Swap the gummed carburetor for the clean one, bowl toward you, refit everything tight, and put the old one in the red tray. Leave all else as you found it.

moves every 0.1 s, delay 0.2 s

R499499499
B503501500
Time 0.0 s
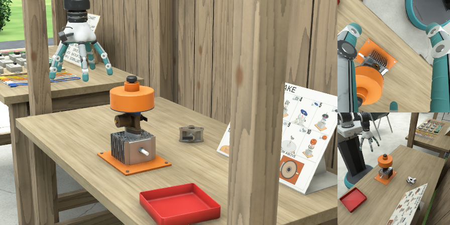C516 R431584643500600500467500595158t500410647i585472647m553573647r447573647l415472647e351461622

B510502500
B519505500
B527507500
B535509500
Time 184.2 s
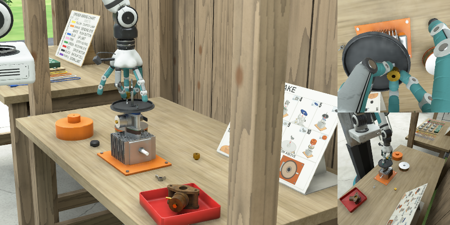C516 R463610676500600500551500586016t500484647i589471645m509513647r491513646l411471645e406465657

R499503499
R499504499
R499505499
R499504499
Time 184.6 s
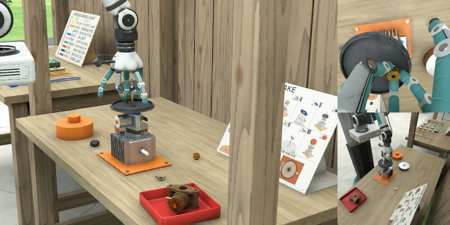C516 R463612676500600500551500586016t500484647i589471645m509513647r491513646l411471645e408467658

hold
R499499499t500510495m493492495r504494497
hold
hold
Rr505494496
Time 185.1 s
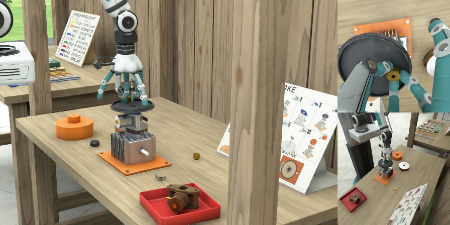C516 R463613676500600500551500586016t500484647i589471645m509513647r490513646l411471645e408467658

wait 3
R500500498500504500500
R500500498500523500500
R500500499500542500500m492491494r505493496
R500500499500550500500t500511494
R499500499500550500500
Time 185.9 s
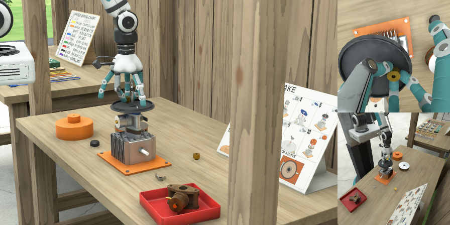C516 R463614676500600500563500577016t500484647i589471645m510513647r491513646l411471645e408467658

R499500499500534500500
hold
R499499498501502500500
hold
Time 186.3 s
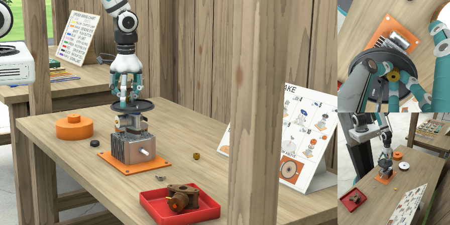C516 R463614676500600500598500522016t500484646i589471645m509513647r490513646l411471645e408467658

hold
Rt500509495m493492495
R500500499500499500500t500504498m497497498r502497498
Rt500499500m501500500r500501500
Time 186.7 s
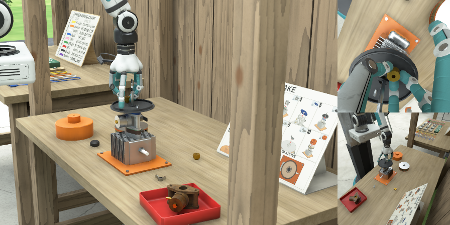C516 R463613676500600501598500520016t500484646i589471645m509513647r490513647l411471645e408467658

R499500499500499500500m500501500
Rt500499500m501501500r500501500
R499500499500499500500r499501500
Rt500498500i502499499m501502500r498502500l498500499
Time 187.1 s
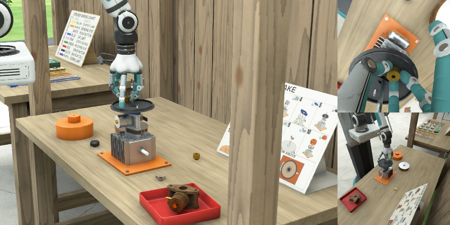C516 R463614676500600501598500521019t500483647i589471645m510514648r490515647l411471645e408467658

R502498497500499500500t500494499i507498497m504506499r496505499l493498497
R512495490500501500500t500492500i515495492m505507499r495506500l485495492
R520493488500503499500t500494500i516495490r497504500l484495490
R512494509i513495490m502503500l488496492
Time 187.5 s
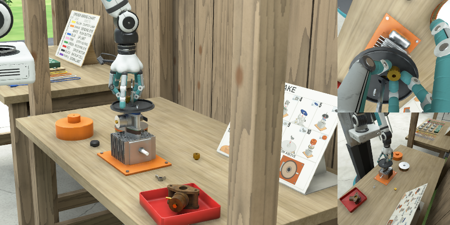C516 R465613675499600500598500521029t500477647i596469642m513518647r487518646l404469642e409467657

R497495530i510497492
R489488518i507498494l496499496
R489483491t500510497l496499496
R501496475i502499498
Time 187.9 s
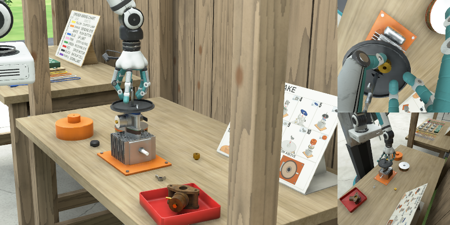C516 R467611680500600500598500520038t500469648i610464632m515521647r485520647l394466636e409468659

R514513480t500501500l495498496
R509514508500500501500
R496503531t500499500l496499497
R488488519l496499497
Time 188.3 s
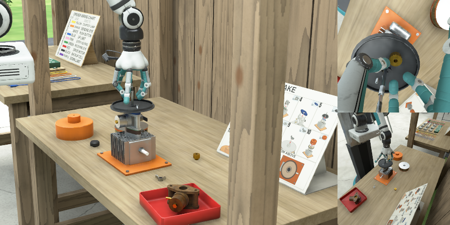C516 R469612673500600500598500520034t500475647i612464629m515521647r485520647l394465635e409467656

R490482493t500509497l496499496
R501495477t500505498
R514513481t500501500l496499496
R510514508l496499496
